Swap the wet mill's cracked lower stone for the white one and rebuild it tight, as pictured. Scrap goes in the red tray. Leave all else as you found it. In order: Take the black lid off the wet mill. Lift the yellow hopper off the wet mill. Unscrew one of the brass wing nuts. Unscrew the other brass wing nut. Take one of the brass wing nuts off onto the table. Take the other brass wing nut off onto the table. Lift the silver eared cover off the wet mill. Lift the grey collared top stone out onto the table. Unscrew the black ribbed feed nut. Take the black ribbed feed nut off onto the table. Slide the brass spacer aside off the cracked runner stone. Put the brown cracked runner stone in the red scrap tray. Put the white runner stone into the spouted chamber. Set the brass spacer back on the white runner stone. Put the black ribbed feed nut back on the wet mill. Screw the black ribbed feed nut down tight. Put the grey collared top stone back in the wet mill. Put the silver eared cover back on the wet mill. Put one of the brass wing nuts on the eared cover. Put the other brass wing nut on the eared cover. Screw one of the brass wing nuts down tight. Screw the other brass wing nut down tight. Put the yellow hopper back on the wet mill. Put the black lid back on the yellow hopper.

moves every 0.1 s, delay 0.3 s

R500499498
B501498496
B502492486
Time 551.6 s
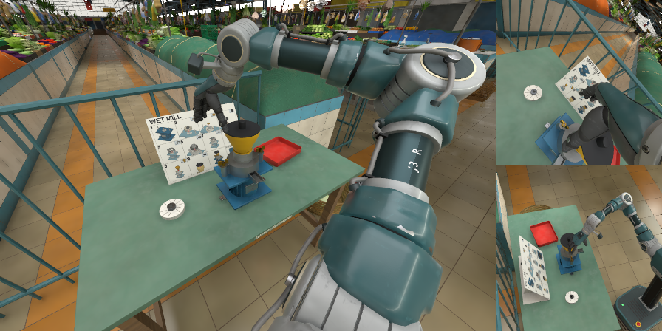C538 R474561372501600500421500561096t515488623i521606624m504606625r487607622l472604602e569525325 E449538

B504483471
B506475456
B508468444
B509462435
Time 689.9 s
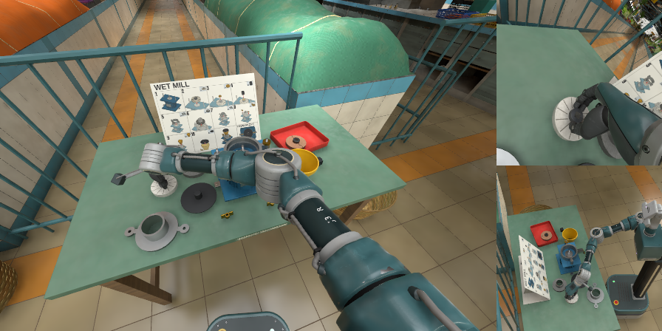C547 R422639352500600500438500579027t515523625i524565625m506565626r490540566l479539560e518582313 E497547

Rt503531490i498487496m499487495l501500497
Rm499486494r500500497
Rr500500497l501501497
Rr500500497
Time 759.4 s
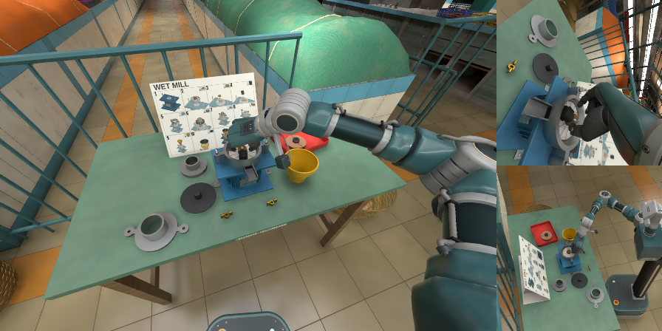C547 R498600354498587550400500496023t515520624i515573626m506544575r490540566l479539560e596565301 E497547

R499505499
R499505499
R499506499
R499506498
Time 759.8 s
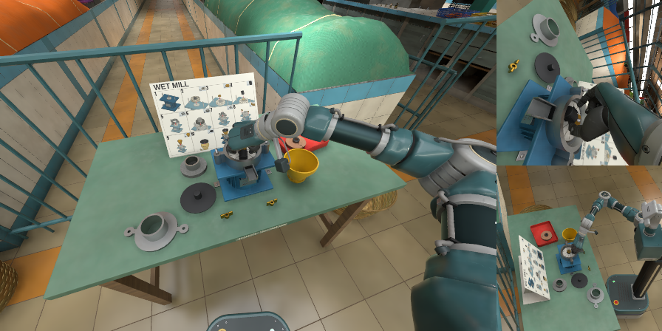C547 R498602354498587550400500496023t515520624i515573626m506544575r490540566l479539560e596566301 E497547

R500506499
R499506499
R499505499
hold
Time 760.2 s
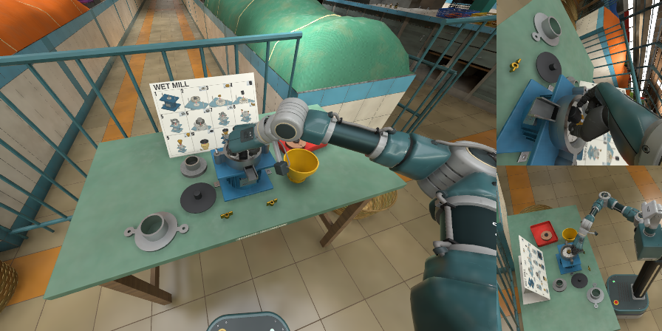C547 R498605354498587550400500496023t515520624i515573626m506544575r490540566l479539560e596567301 E497547

hold
Rt500501500i500498500
Rt500506500i500492500
Rt500511500i500489500
Rt500505499i500495499m500500499r500500499
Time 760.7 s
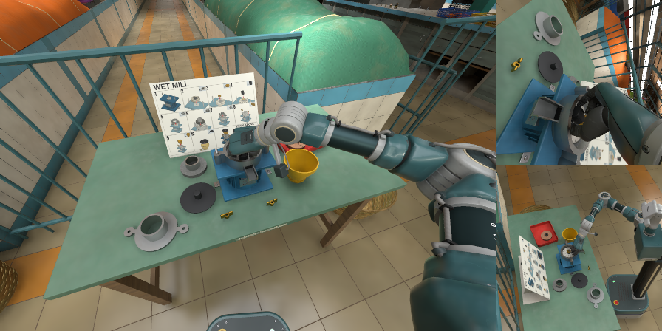C547 R498606354498587550400500496023t515520624i515573626m506544575r490540566l479539560e596568301 E497547

Rt501510498i501490497m500500497r500500497l500500498
Rt501512497i502487496
Ri502488497m500500497r500500497l501500497
Rt501513497m500500497r500500497
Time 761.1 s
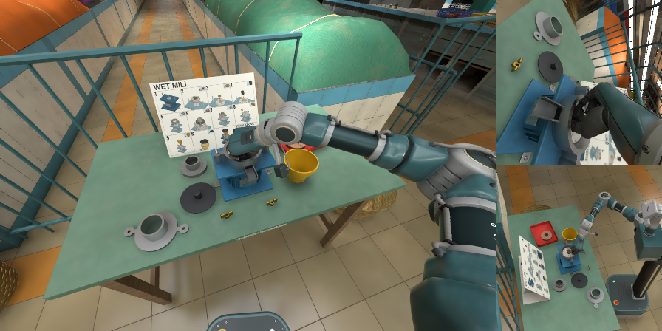C547 R498606354498587550400500496013t515527624i515566625m506544574r490540565l479539559e596568301 E497547

Rm500500497r500500497l501500497
Rm500500497r500500497
Rm500500497r500500497l500500498
Rm500500497l500500498
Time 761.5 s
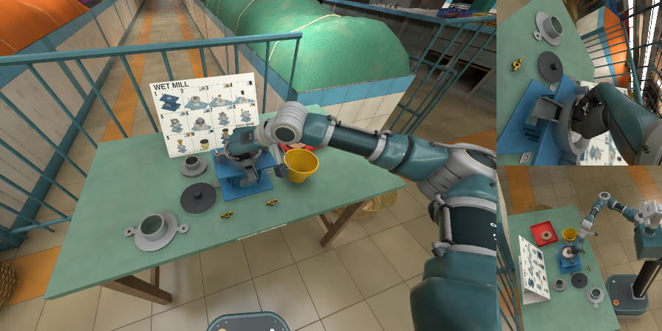C547 R498606354498587550400500496012t515527624i516565625m506544569r490540561l479539555e596568301 E497547

R499498499m500500497r500501497l500500498
R499496499
R499493499t502512497m500500497l500501498
R499491499e501493500
R499489499m500501498r499501499
